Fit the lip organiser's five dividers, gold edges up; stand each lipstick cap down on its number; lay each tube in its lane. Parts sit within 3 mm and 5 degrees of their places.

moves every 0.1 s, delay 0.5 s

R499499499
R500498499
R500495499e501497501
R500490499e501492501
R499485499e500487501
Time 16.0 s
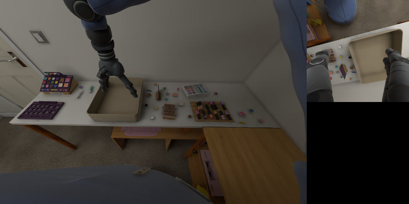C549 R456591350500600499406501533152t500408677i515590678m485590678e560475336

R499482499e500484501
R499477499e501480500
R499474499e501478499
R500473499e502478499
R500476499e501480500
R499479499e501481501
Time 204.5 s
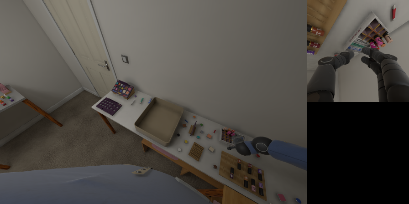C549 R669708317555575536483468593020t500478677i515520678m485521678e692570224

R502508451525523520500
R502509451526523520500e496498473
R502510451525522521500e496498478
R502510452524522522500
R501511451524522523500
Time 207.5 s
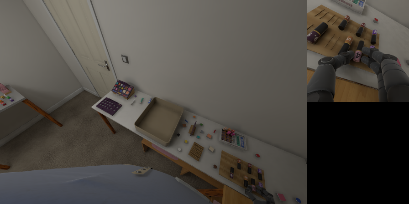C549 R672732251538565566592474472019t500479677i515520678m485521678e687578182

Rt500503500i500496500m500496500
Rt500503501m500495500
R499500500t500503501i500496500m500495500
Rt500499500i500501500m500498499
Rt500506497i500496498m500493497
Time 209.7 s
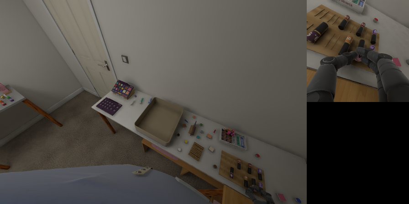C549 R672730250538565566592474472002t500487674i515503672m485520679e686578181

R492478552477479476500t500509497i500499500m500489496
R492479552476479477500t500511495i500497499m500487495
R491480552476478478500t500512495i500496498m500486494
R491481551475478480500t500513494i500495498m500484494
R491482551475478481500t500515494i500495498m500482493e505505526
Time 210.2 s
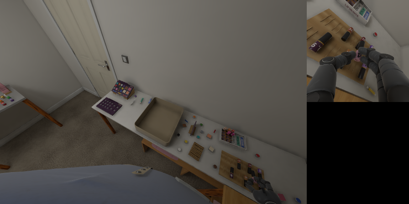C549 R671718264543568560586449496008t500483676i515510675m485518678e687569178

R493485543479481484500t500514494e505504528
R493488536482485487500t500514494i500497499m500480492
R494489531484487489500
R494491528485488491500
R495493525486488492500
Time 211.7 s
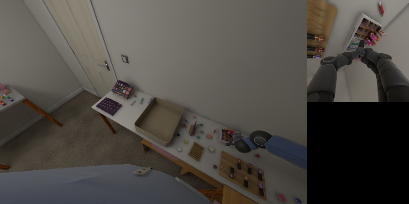C549 R664700322556576533493465593002t500486675i515503673m485519679e690582220

R493502529483487494500e486478561
R494504525484488495500e486478553
R495507520487491496500e487484543
R497510513491494497500t500511495i500501500e488489533
R498513505t500508497i500503502m500483493e492490522
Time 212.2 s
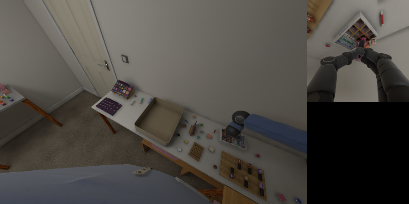C549 R662699338559577524465498594002t500486675i515503673m485519679e685588249

R498514501t500509496i500502501m500482492e494492515
R498513499500500500500t500510496m500481492e496500507
R499511499t500510496e499504501
R498506499t500505498i500504501m500485494
Rt500501500i500507503m500488496
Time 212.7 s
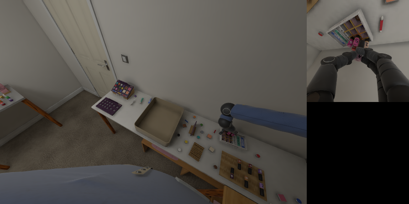C549 R661704348562577517450521584002t500486675i515503673m485519679e679578275

hold
Rt500504499i500503502
Rt500506498m500490496
hold
hold
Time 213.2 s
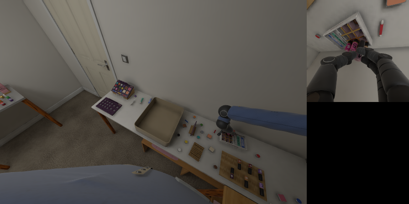C549 R661710348562577517450522584005t500485676i515506674m485518679e676578280

Rt500506498m500491497
hold
Rt500505498i500501500m500492497
hold
hold
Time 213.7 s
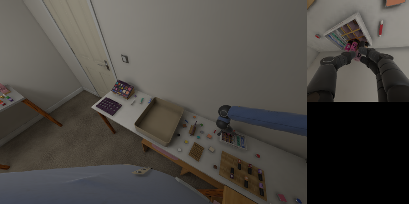C549 R661710348562577517450522584009t500483677i515511677m485517678e676578280

hold
hold
Rt500506498i500499500m500491497
hold
hold
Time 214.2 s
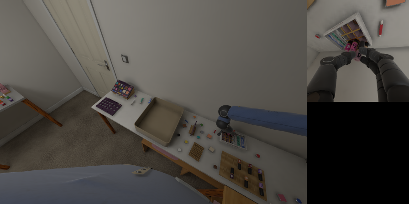C549 R661710348562577517450521584009t500483677i515511677m485517678e676578280

hold
hold
hold
R498499500496500500500e499497505
R498501501493500501500e494495513
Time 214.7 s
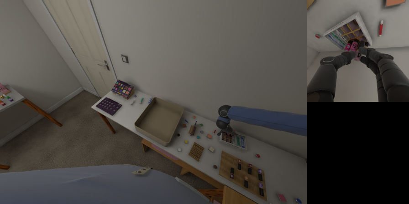C549 R661710348562577517450521584009t500483677i515511677m485517678e676578280

R498505501e494493514
R499510499498500500500t500505498i500501500m500492497e495497510
R499515499
R499517499
R499515498
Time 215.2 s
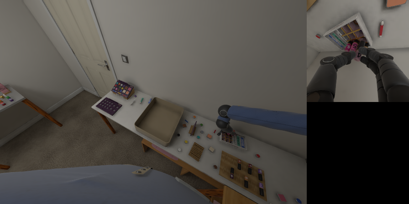C549 R660710349561578514450524583008t500483677i515510677m485517679e676578281

R499509499m500491497
R499504500t500506498i500499500
R498501500
hold
hold
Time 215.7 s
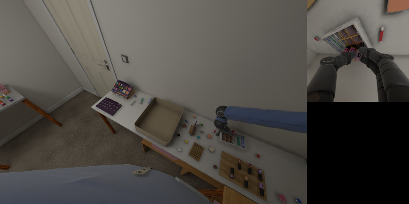C549 R661718348561578512450527583009t500483677i515511677m485517679e673578286

R499498499
hold
hold
Rt500504499i500501500m500493498
Rt500501499m500497499
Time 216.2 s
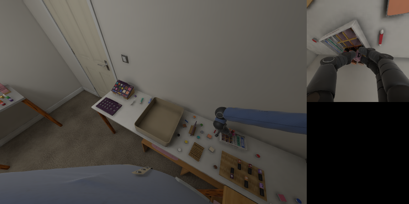C549 R661720348561579512450526582008t500483677i515511677m485517679e672580286

Rt500499500m500501500
Rt500498500i500502500m500502500
Rt500497500i500503500m500503500
Rt500496500i500504500m500504500
Rt500497500i500505501m500503500
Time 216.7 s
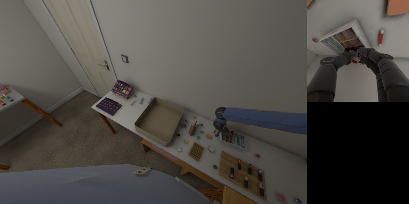C549 R661720348561579512450526582009t500483677i515511677m485518679e672580286

Ri500505501m500500499
Ri500505501
hold
hold
R499494499
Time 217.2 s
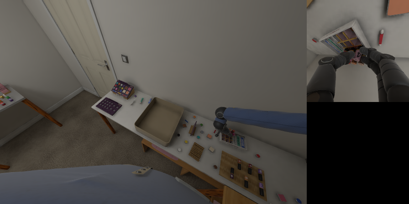C549 R661720348561579512450526582017t500479677i515514677m485521679e672580286

R499489499
R498483500i500501500
R498480500e503489499
R498484499
R499492499
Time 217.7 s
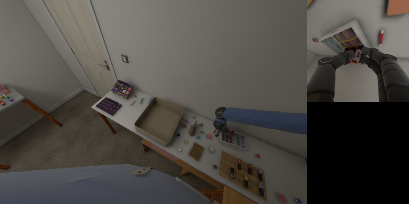C549 R661720348561579512450526582020t500478677i515520678m485521678e672580286

hold
R499498500
hold
hold
hold
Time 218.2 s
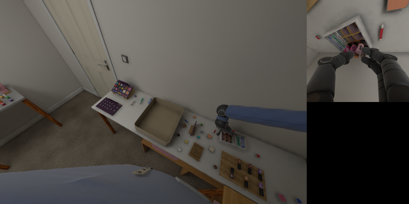C549 R661713348561579512450526582020t500478677i515520678m485521678e674576286

hold
hold
hold
hold
hold
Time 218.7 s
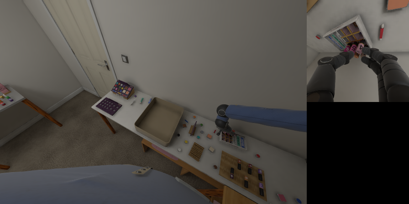C549 R661713348561579512450526582020t500478677i515520678m485521678e674576285

hold
hold
hold
hold
hold
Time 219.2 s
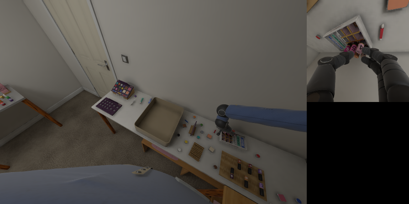C549 R661713348561579512450526582020t500478677i515520678m485521678e674576286

hold
hold
hold
hold
hold
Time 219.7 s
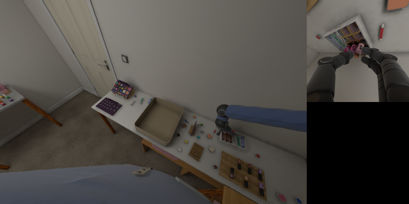C549 R661713348561579512450526582020t500478677i515520678m485521678e674576286

hold
R497492494504503501500
R496486487508507502500
R494486475516513504500
R492490465524519506500e521502457
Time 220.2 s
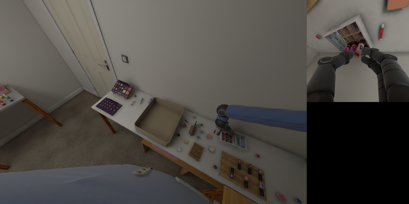C549 R661713348561579512450526582020t500478677i515520678m485521678e674576286

R491495458528523508500e523504449
R491497457529524510500e522505442
R491501456529524511500e522506434
R491502458527523512500e520504430
R492502466522518510500e516499438
